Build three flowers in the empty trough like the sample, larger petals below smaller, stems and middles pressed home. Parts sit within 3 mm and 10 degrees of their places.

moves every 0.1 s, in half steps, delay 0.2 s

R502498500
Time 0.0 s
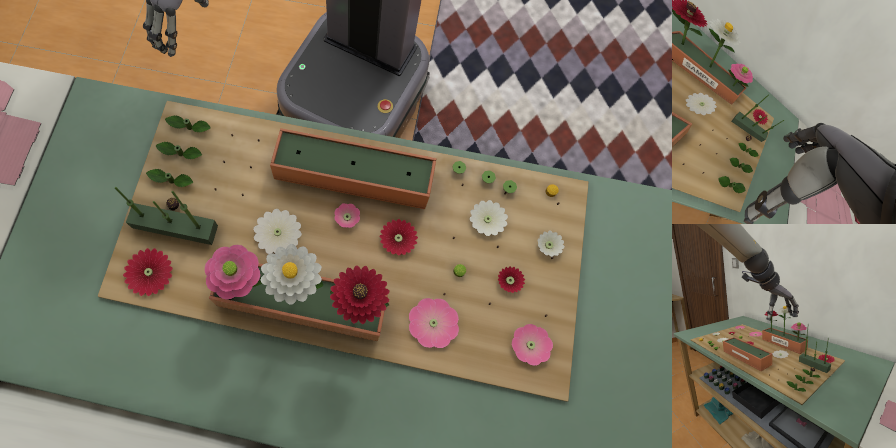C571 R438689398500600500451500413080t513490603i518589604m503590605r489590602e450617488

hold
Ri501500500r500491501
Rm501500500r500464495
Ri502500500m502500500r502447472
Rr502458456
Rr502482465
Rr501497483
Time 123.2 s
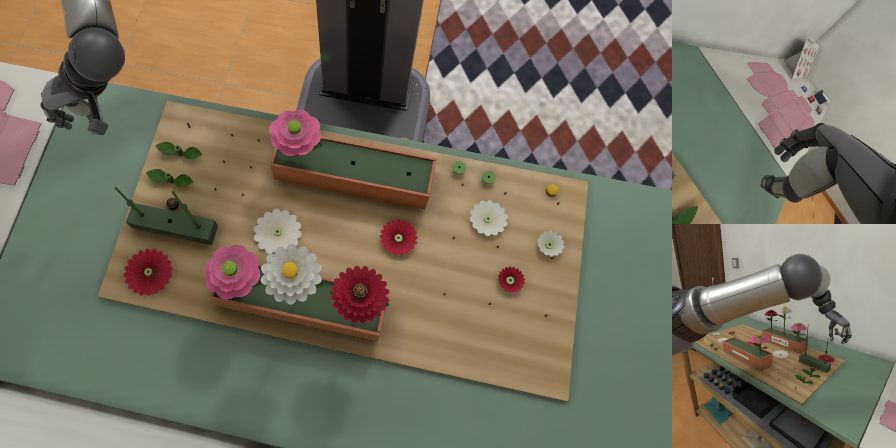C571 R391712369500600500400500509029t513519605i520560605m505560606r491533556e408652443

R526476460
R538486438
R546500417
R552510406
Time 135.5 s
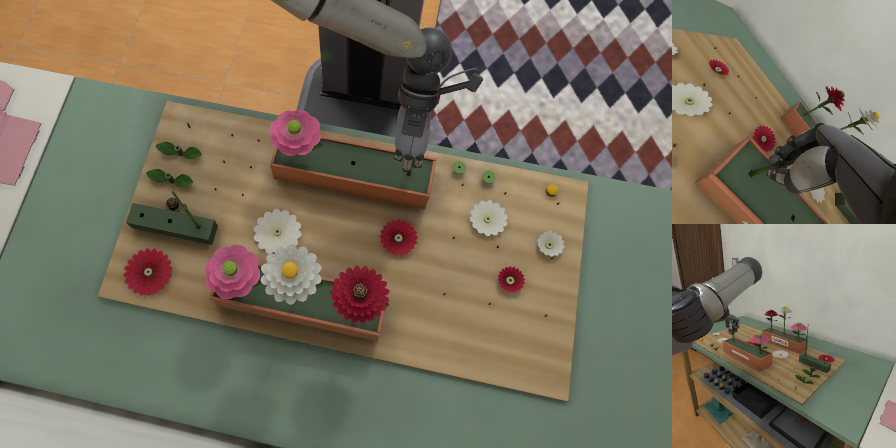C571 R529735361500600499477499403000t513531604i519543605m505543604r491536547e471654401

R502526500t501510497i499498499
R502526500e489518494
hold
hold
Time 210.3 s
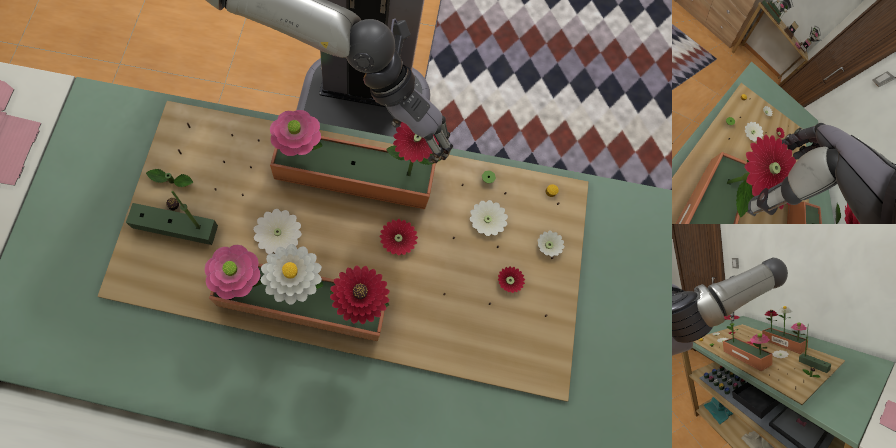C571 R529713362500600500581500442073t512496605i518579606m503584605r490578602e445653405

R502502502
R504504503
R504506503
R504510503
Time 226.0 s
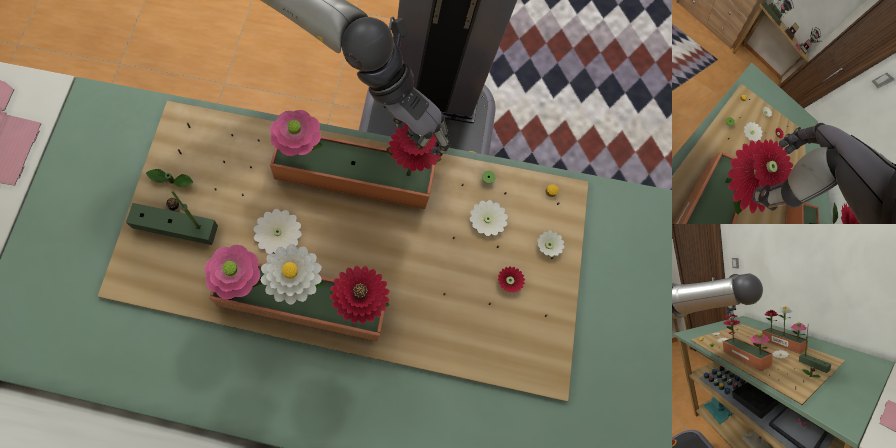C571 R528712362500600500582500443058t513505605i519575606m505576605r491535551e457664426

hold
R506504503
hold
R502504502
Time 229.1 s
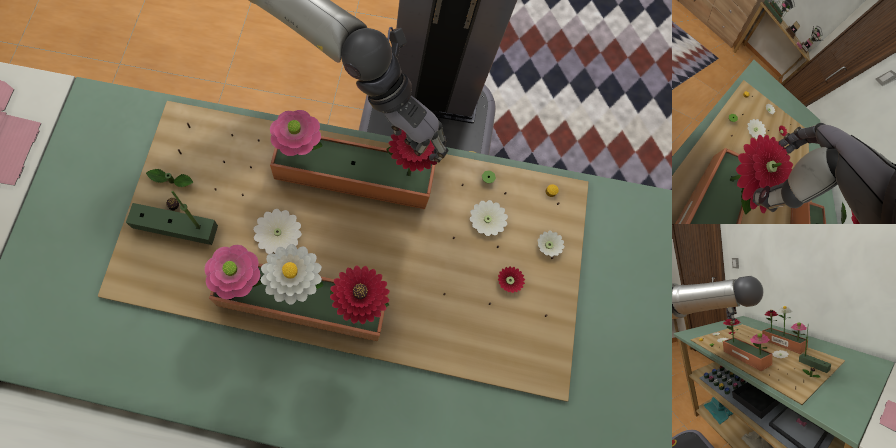C571 R528717362500600500582500443061t513503605i520576606m505577605r491535551e457665425

Ri500507500r500499503
Rr500499503
Rt500498500i500501500r500500502
R504498501r500500502
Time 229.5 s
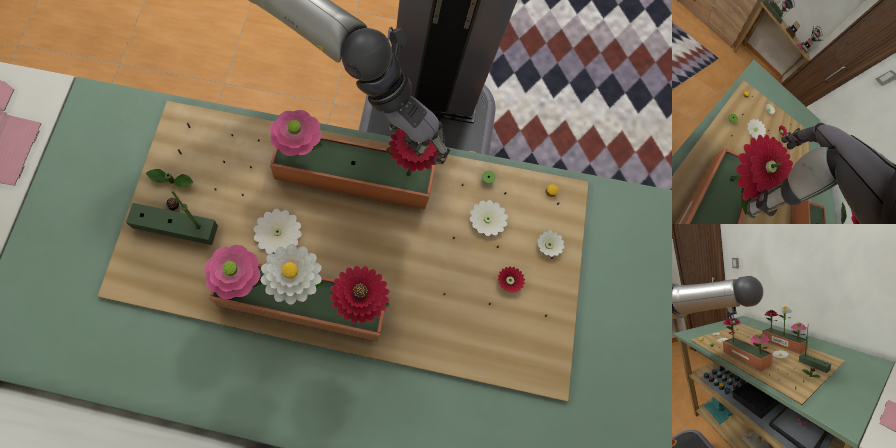C571 R528717362500600500582500443080t512493604i520586605m505586605r491534553e457665425

R504482503
R506462499500502500500i500501500
R518440489500508500500e508488491
R534432472500514502500
R559452446500522502500
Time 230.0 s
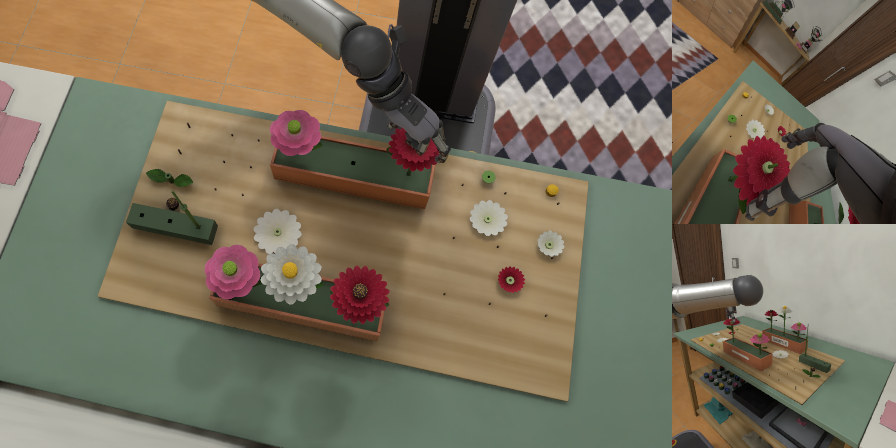C571 R528715361500600500582500442080t512492604i520586605m505587605r491534555e457664425

R578480423500530500500
R591512409500538500500e574480408
R593532406498542500500e583490408
R593544408498544500500e590500411
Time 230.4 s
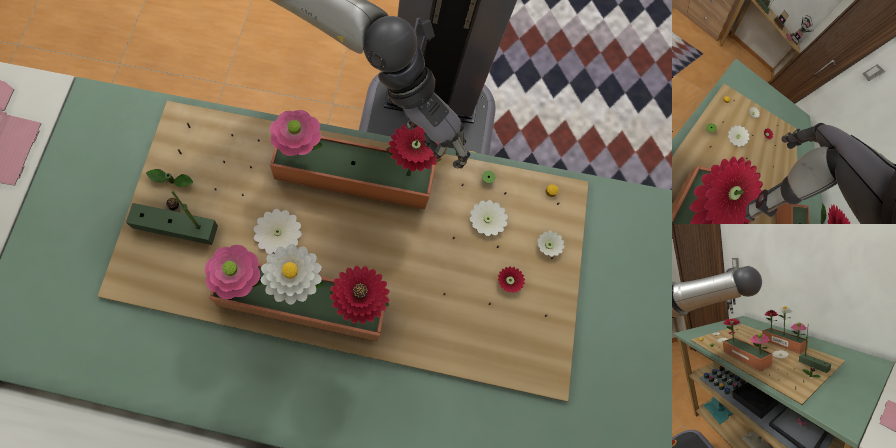C571 R534706355499600500576500435080t512492604i520586605m505587605r491534556e463658417

R592548412498546500500e599504417
R590554413498548500500e604516424
R585562416498548502500e607528431
R580572420498548502500e610544437
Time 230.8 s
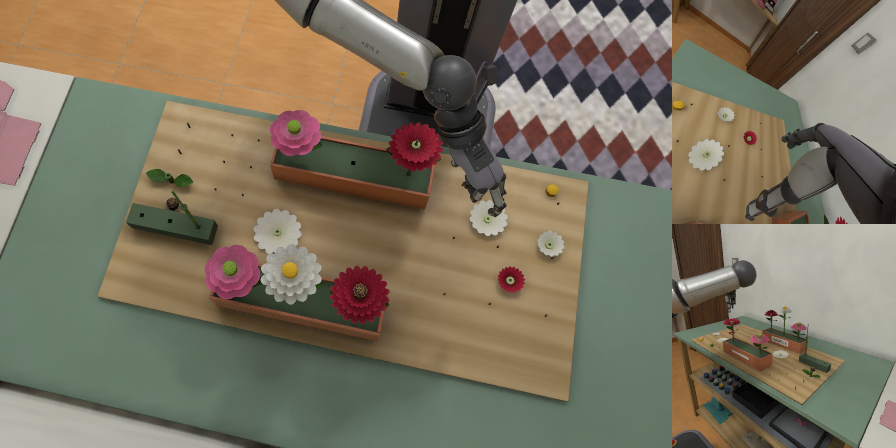C571 R551711337500600501556501417080t512492604i520586605m505587605r491534556e480655401

R575584425498546500500
R568598433498544500500
R558610442498540500500
R545614458498534500500
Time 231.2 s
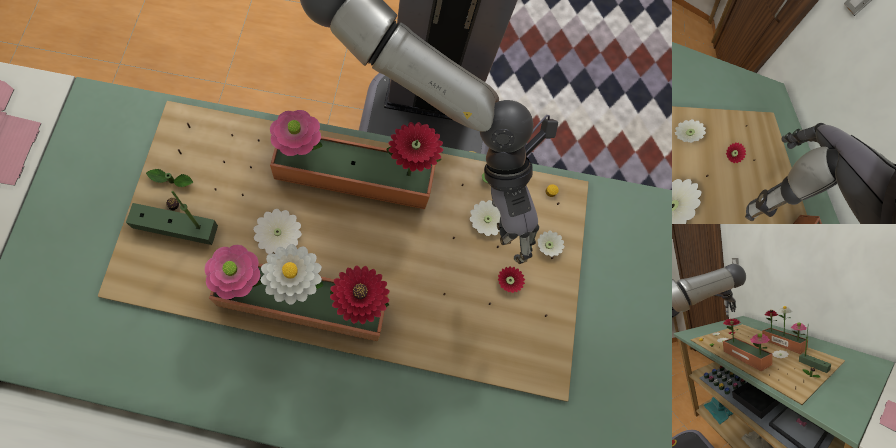C571 R565723323499600501530501405080t512492604i520586605m505587605r491534556e501660389

R532610471498528500500e568586486
R517590487498520502500
R507566495500512502500
R502538500
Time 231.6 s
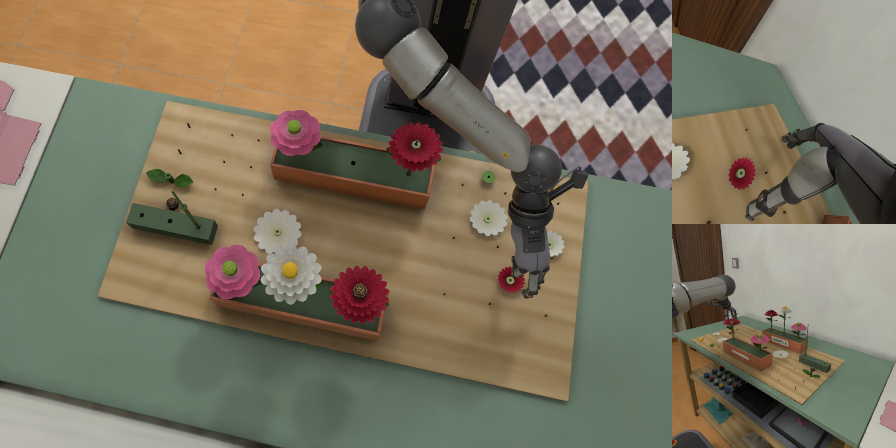C571 R574741314500600500509500400080t512492604i520586605m505587605r491534556e518672385

R504522503500502500500
hold
hold
R502502502
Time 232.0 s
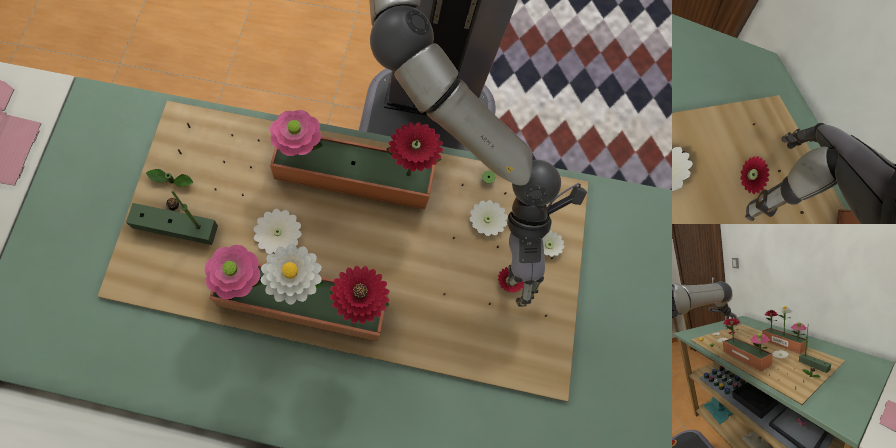C571 R574749313499600500504500400080t512492604i520586605m505587605r491534556e523678385

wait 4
R501502504
hold
hold
hold
R501512504t500506501i500493500m500492500
R499526506498500500500i500491500m500490500
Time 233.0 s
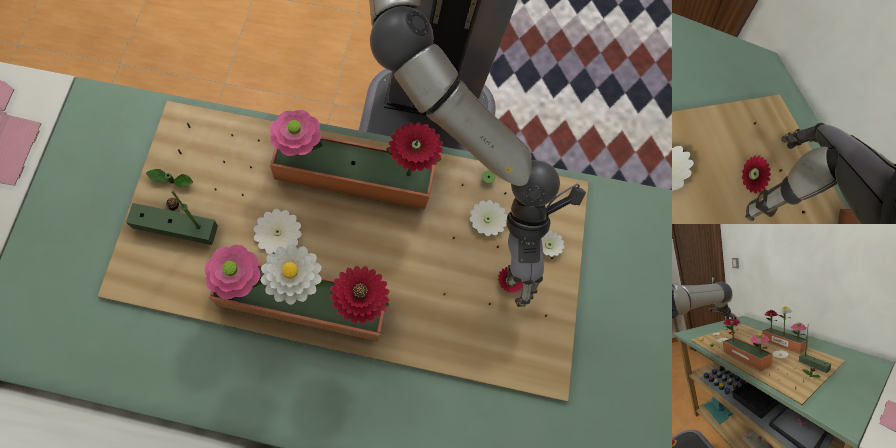C571 R574750314499600500504500400080t512492604i520586605m505587605r491534556e522678385

R501542506t500505500i500495500m500495500
R501550506496500499500t500503500i500498500m500496500
R501544504t500503500i500499500m500498500
R503536505t500499500i500502500m500499500
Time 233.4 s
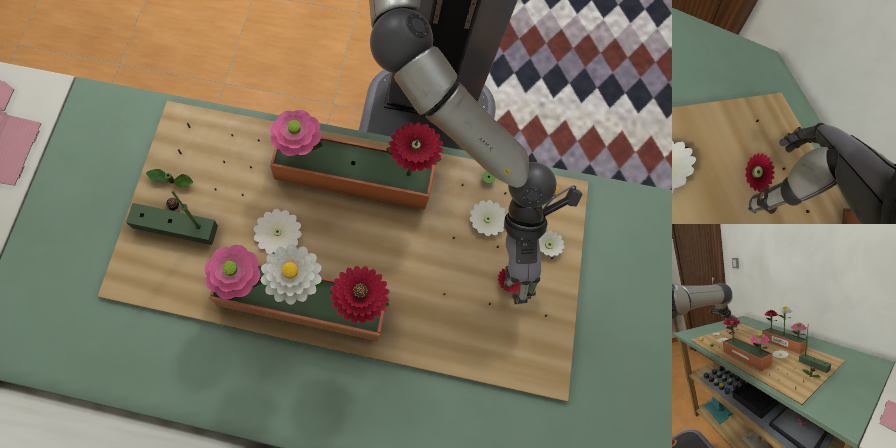C571 R574752314500600500504500400068t513498605i520578606m505579605r491534556e523680385

R502520502t500503500i500500499m500498500r500500499
R502512502t500502500i500499500m500499500r501500500
Ri501500500m500498500r500500499
Rt500503500i500499500m500498500r500500498
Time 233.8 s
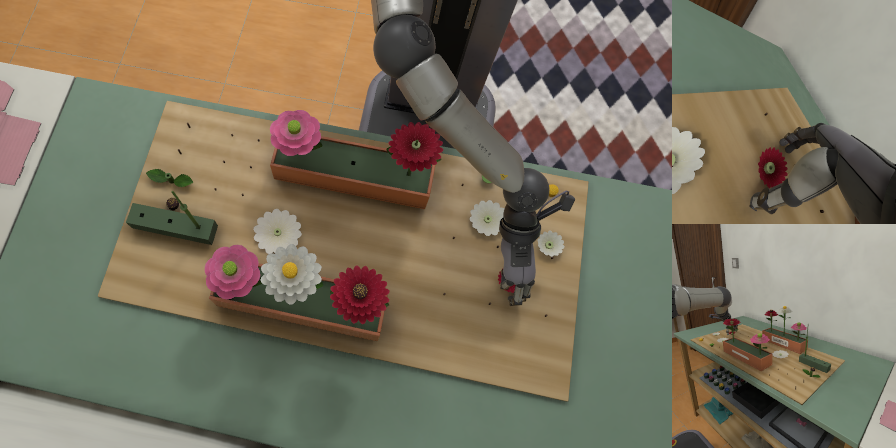C571 R574760314500600498504498400065t513500605i520578606m505577605r491534555e524683385

Rt500499500i500500499m500499500r500500501
Rt500502500i500498500m500499500r500500499
Rt500499500i500499500m500502500r500500501
hold
Rt500503500i500495500m500495500
Rt500503500m500495500
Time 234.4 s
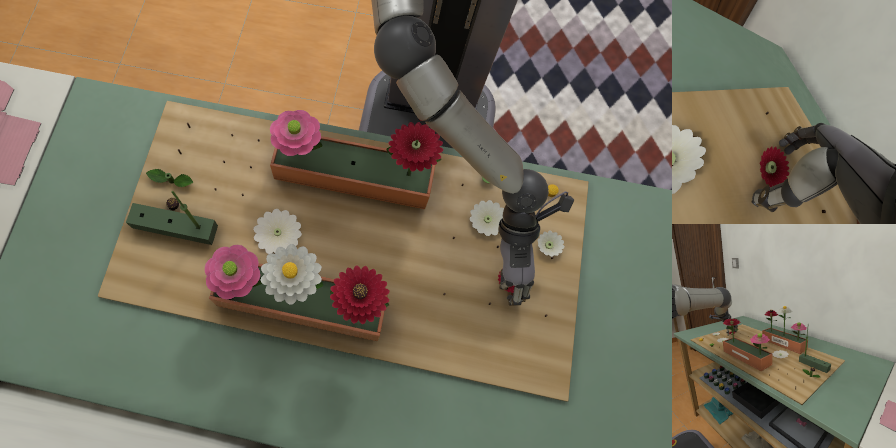C571 R574760314500600498504498400060t513503605i520576605m505575605r492534555e524684385

Ri500495500m500495500
Rt500502500i500495500m500495500
Rt500502500i500495500m500495500
Rt500502500i500495500m500495500
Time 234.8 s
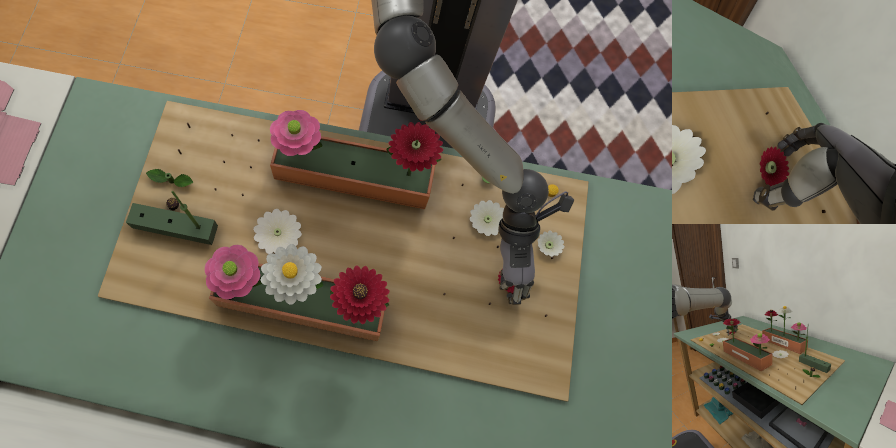C571 R574760314500600498504498400053t513505605i520571605m505570605r492534555e524684385

Rt500503500i500495500m500495500
Ri500495500m500495500
Rt500498500i500495500m500497500
Rt500501500i500499500
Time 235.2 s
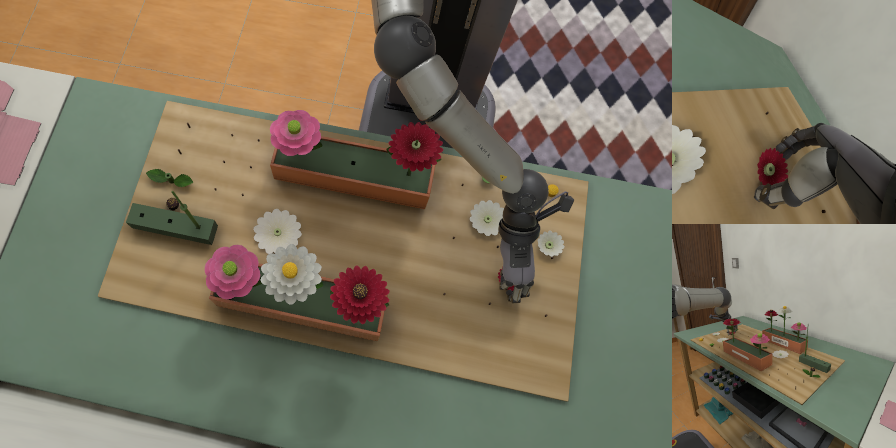C571 R574760314500600498504498400045t513507605i520564605m505564606r492534555e524684385

Rt500505500m500499499r500500498
Rm500499499
Ri500499500r500500497
Ri500498500m500497500
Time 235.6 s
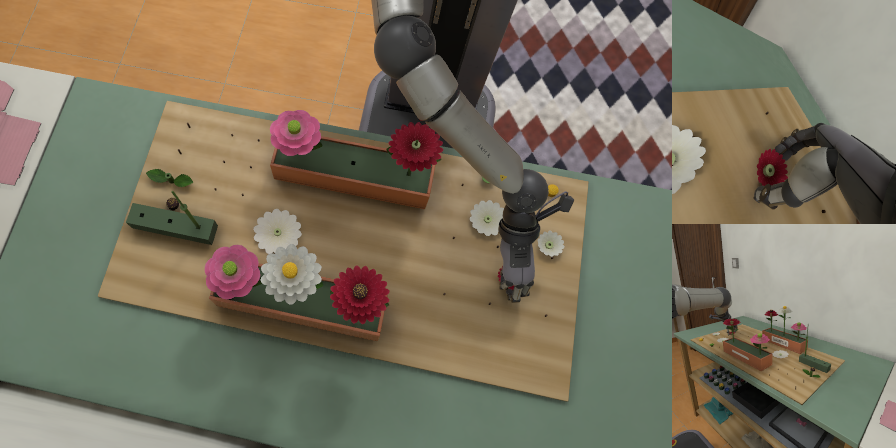C571 R574760314500600498504498400044t513507605i520563606m505563605r492534554e524684385

R501494504r500501498
R501484504t500504500i500497500
R501470504
R501458504502504500500e480484498
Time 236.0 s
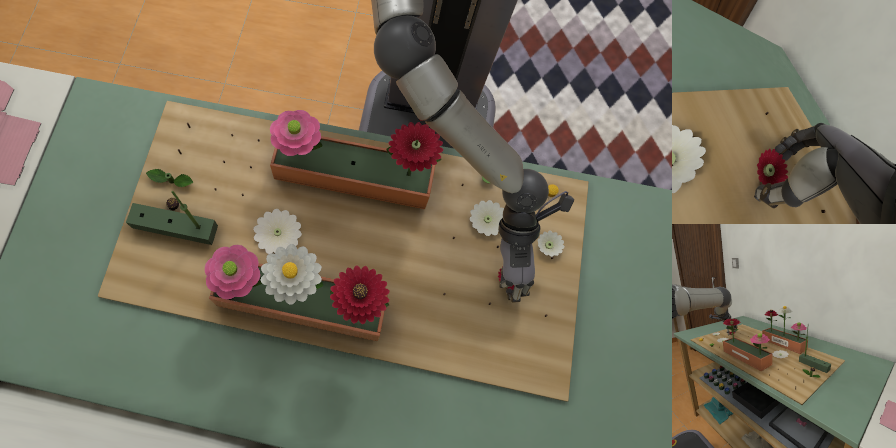C571 R574760314500600498504498400043t513507605i520563606m505563606r492534552e524684385

R497444507502506502500e472476499
R491434515502510500500t500505499m500497499
R481424523500512500500
R471416533500516500500
